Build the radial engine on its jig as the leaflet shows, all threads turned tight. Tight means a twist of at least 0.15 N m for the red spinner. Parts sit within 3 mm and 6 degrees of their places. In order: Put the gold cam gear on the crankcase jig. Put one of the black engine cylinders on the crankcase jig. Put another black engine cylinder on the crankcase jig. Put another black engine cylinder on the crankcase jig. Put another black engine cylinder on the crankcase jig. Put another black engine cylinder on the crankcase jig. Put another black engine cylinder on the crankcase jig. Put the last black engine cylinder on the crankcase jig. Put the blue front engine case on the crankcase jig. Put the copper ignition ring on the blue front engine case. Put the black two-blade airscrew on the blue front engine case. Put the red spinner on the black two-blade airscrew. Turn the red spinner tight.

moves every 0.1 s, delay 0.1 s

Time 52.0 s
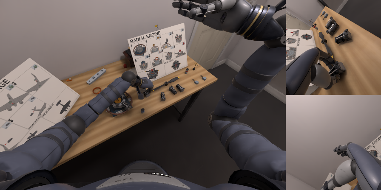C554 R525525332401495488488495599096t515488623i521606624m504606625r487607622l472604602e576608294 L505653363492599515411500455019t516470623i522436625m505436625r490460562l479461556e432613290 E500554

L500485500r500500497
L500481500t503465484m499518492r500499497l500500498
L500479500t503467486i499519493m499517493l500500498
L499480500t502469487i499517493m500515493r500499497
L499487500t502471488i499516494m501514494r500499498l500499499
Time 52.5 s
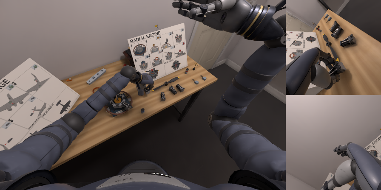C554 R525525332401495488488495599096t515488623i521606624m504606625r487607622l472604602e576608294 L505643363493598516411500455020t516470624i524436625m505436625r490459558l479460553e431611292 E500554

Lt501473489i498514495m500513494l500499499
Lt501474490i498513496m499512495r500499499
Lr500499499l500499499
L499499498500501501500t502473490m500513495
L491495491500503501500r499499499
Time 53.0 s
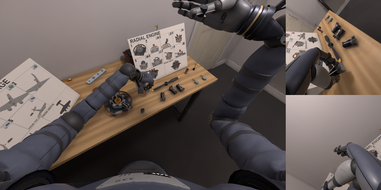C554 R525525332401495488488495599096t515488623i521606624m504606625r487607622l472604602e576608294 L505642363492598516410500456020t515471624i524436625m506436625r490458556l478459551e431610292 E500554

L480490482501506500500
L470486473502509500500
L463483468501510501500
L460485465501511501500
L460488464501512501500
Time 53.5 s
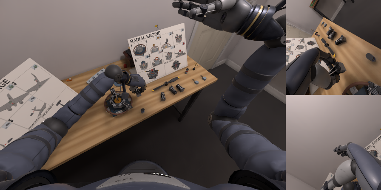C554 R525525332401495488488495599096t515488623i521606624m504606625r487607622l472604602e576608294 L486634346494598520404500473020t515471624i524436625m507436625r490458556l478458551e412610284 E500554

L459492463501512501500t502472489i498514495m499514494r500499500
L459496464501512501500
L462501466501511501500
L467506470500510501500
L479512481500507501500t503471488
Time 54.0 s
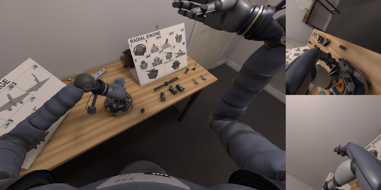C554 R525525332401495488488495599096t515488623i521606624m504606625r487607622l472604602e576608294 L467634329497597524400498493020t515471624i524437625m506436625r490457556l478458551e389604267 E500554

L491515492
L497511498
hold
Lt503470488
Li498515495
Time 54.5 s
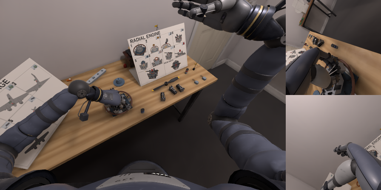C554 R525525332401495488488495599096t515488623i521606624m504606625r487607622l472604602e576608294 L465638327497597524400498494020t515471624i524436625m506436625r490457556l478458551e387604264 E500554

L500500500499500501500
L500501500497500501500
L500501500495499500500
L500503500496499500500t503471489i498514495
L500505500
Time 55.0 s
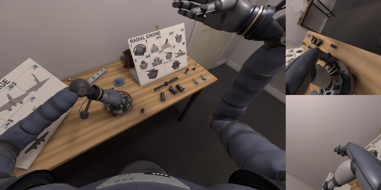C554 R525525332401495488488495599096t515488623i521606624m504606625r487607622l472604602e576608294 L465639327496598518400497493020t515471624i524437625m506436625r490457556l478458551e388604265 E500554

L500506500
L500506500
hold
hold
L500500499t504472489
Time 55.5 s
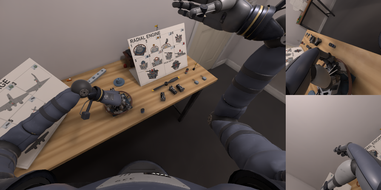C554 R525525332401495488488495599096t515488623i521606624m504606625r487607622l472604602e576608294 L465641327496598518400497493020t515471624i524437625m506436625r490457556l478458551e388605265 E500554

hold
hold
hold
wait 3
L500505499499500500500
L501510499
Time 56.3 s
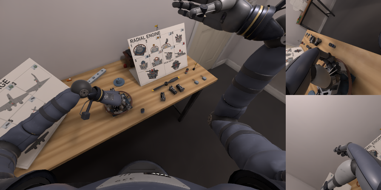C554 R525525332401495488488495599096t515488623i521606624m504606625r487607622l472604602e576608294 L465641327496598518400497493020t515471624i524437625m506436625r490457556l478458551e388605265 E500554

L501510499
L500507499t502478493i498510497m499510496
Lt501492498i499503499m500504499
Lt500501500i500499500m500499500
Lt500502500i501498500m500498500
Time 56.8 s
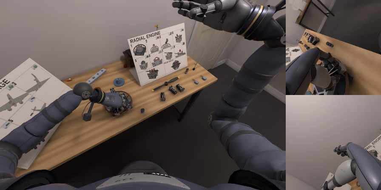C554 R525525332401495488488495599096t515488623i521606624m504606625r487607622l472604602e576608294 L465645327496598518400497493021t515472624i524436625m506436625r490457556l478458551e389606264 E500554

Lt500503500i501497500m500497500
Li500497500m500497500
L500500500
Lr500502503l500500502
L500499500r500501503l500501503
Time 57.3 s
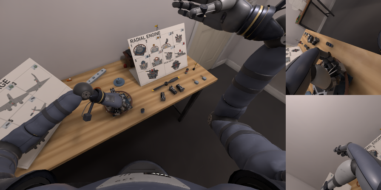C554 R525525332401495488488495599096t515488623i521606624m504606625r487607622l472604602e576608294 L465645327496598518400497493029t515475624i524432625m506432625r490457557l478458551e389606264 E500554

L500492500r500502507l501502506
L500485500r500500504
L500481500r500500503l500500503
L500481500r500500502l500500502
L500488500r500500502
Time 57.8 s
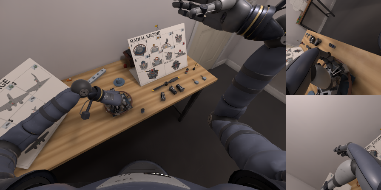C554 R525525332401495488488495599096t515488623i521606624m504606625r487607622l472604602e576608294 L465638327496598518400497493029t515475624i524432625m506432625r490459563l478460557e388604266 E500554

Lr500500502
Li499499500r500500502l501500501
L500500500
Lr500501501
Ll500500501
hold
L500500501
hold
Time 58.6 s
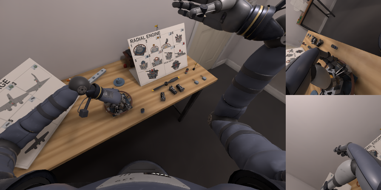C554 R525525332401495488488495599096t515488623i521606624m504606625r487607622l472604602e576608294 L465636327496598518400497493029t515475624i523431625m506432625r490460566l479461560e388603266 E500554

hold
hold
L494486494497495499500t500502500i500498500m500497500e495497496
L486471488495490498500e487490492
L479460483493487497500m500498500
L475454480492484496500
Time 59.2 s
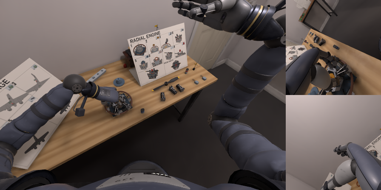C554 R525525332401495488488495599096t515488623i521606624m504606625r487607622l472604602e576608294 L461628324496599512401499484033t515477624i523429625m506429625r490460566l479460560e382599263 E500554

L469453480492481495500
L465458482492479495500
L468468487494482495500
L473479492497486496500
L476484494498487496500e484465470
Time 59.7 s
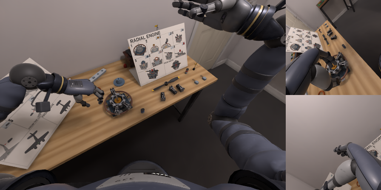C554 R525525332401495488488495599096t515488623i521606624m504606625r487607622l472604602e576608294 L445606314504600500413504451033t515477624i523429625m506429625r490460566l479460560e368579248 E500554

L477484495497488496500e488473471
L476485495498488496500e496493472
L474486496499487497500e504516475
L473486495499487497500
L472486496498487497500
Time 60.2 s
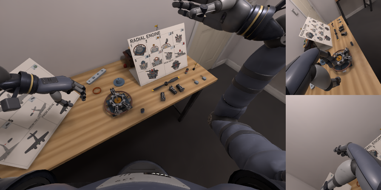C554 R525525332401495488488495599096t515488623i521606624m504606625r487607622l472604602e576608294 L432598311512599499427508432033t515477624i523429625m506429625r490460566l479460560e367580233 E500554

L464484495498482496500
L452479494499476494500
L444478492499472493500
L442478492498472492500
L442478493498472492500
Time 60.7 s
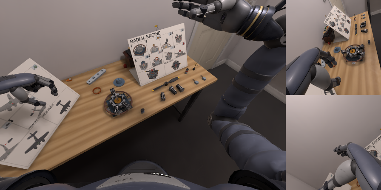C554 R525525332401495488488495599096t515488623i521606624m504606625r487607622l472604602e576608294 L408588308523597505463513408033t515477624i523429625m506429625r490460566l479460560e374594223 E500554

L442477494498472493500
L443477493498471493500
L443478492498471492500
L443478492499472492500e495491498
L443478492499471493500
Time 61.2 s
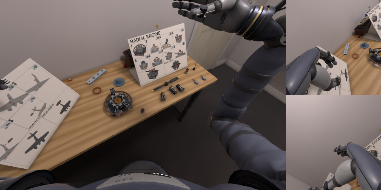C554 R525525332401495488488495599096t515488623i521606624m504606625r487607622l472604602e576608294 L377575304532593517517512402033t515477624i523429625m506429625r490460566l479460560e374593221 E500554

L444482490498470493500
L445486488498470493500
L448492485498469494500
L451498482498469495500
L454505478498469496500
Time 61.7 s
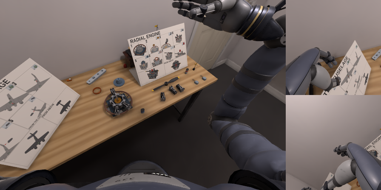C554 R525525332401495488488495599096t515488623i521606624m504606625r487607622l472604602e576608294 L348567298531589533568504426033t515477624i523429625m506429625r490460566l479460560e372588220 E500554

L457511476497468496500
L461518473496468496500e505505488
L464523470496469497500e507507485
L467529468495469498500
L470534466495468499500
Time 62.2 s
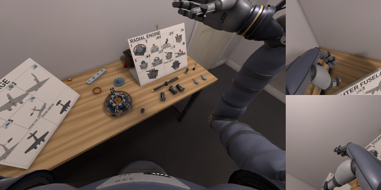C554 R525525332401495488488495599096t515488623i521606624m504606625r487607622l472604602e576608294 L324576281513590542598495482033t515477624i523429625m506429625r490460566l479460560e375591214 E500554

L472538465494468499500
L473540464494468499500
L473541464494469499500
L473540464495469498500e508507492
L473540464495468498500e505504496
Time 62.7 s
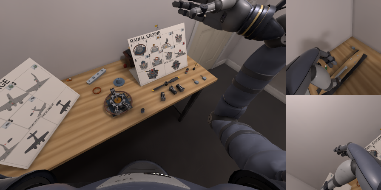C554 R525525332401495488488495599096t515488623i521606624m504606625r487607622l472604602e576608294 L309595264494593535594493534033t515477624i523429625m506429625r490460566l479460560e381597208 E500554

L474541465494468499500e502503501
L475540466494469499500e500503505
L477539467495469499500e497501509
L480538469496468500500e496501513
L482538470496468500500e495502518
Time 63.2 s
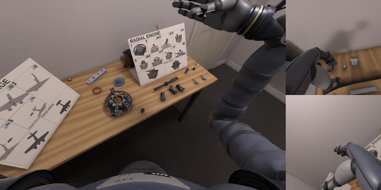C554 R525525332401495488489495599096t515488623i521606624m504606625r487607622l472604602e576608294 L295615244480596519558496581033t515477624i523429625m506429625r490460566l479460560e380598211 E500554

L487536472496469501500e496504522
L494535475497469502500e497504522
L502532479499469504500e498505520
L508529482500469505500e501506517
L509528487500475504500
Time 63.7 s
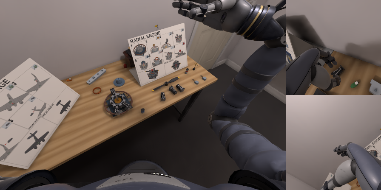C554 R525525332401495488489495599096t515488623i521606624m504606625r487607622l472604602e576608294 L291634229470595501503500600033t515477624i523429625m506429625r490460566l479460560e379600222 E500554

L507527492499484503500
L504519496499492502500
L502508499500497501500
hold
hold
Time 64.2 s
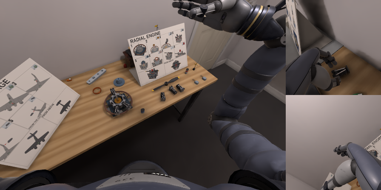C554 R525525332401495488488495599096t515488623i521606624m504606625r487607622l472604602e576608294 L293644226466594493481500598033t515477624i523429625m506429625r490460566l479460560e380602225 E500554

L496507497
L491514495500499499500
L490516496
L493515498
L497514498
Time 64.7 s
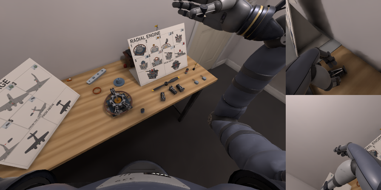C554 R525525332401495488488495599096t515488623i521606624m504606625r487607622l472604602e576608294 L290649224467594493480500598033t515477624i523429625m506429625r490460566l479460560e378600229 E500554

L500510499
L501506500
hold
hold
Lt500496500i500504500m500504500
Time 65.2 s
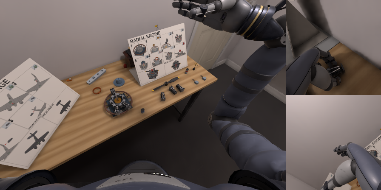C554 R525525332401495488488495599096t515488623i521606624m504606625r487607622l472604602e576608294 L290653224467594493480500598033t515477624i523429625m506429625r490460566l479460560e377600230 E500554

Lt500495500m500505500
Li500505500m500505500
Lt500496500i500505500m500505500
Lt500497500i500505500m500505500
Lt501500500i501500500m500501500
